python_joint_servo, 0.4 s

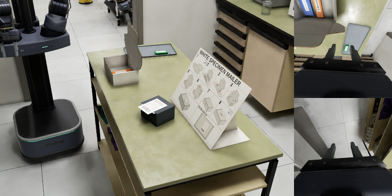R joints -30 30 -20 98 -22 45 37, 516 -148 1022, 25 -5 -97, 21 98 0, 50. L joints -12 30 -59 76 1 64 44, 458 519 1082, 3 23 -97, -99 14 0, 46. Torso joints 548. Base. Camera 2230 -149 1740, -77 34 -53, 41 91 0
right.servo_j([-0.524, 0.524, -0.348, 1.715, -0.386, 0.793, 0.649])
right.gripper.move(0.050)
left.servo_j([-0.213, 0.518, -1.026, 1.329, 0.012, 1.115, 0.760])
left.gripper.move(0.046)
torso.move(0.548)
base.move(0.000, 0.000, 0.000)

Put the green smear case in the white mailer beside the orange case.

right.servo_j([-0.525, 0.523, -0.349, 1.716, -0.387, 0.794, 0.650])
left.servo_j([0.181, 0.640, -0.884, 1.110, 0.154, 1.090, 0.493])
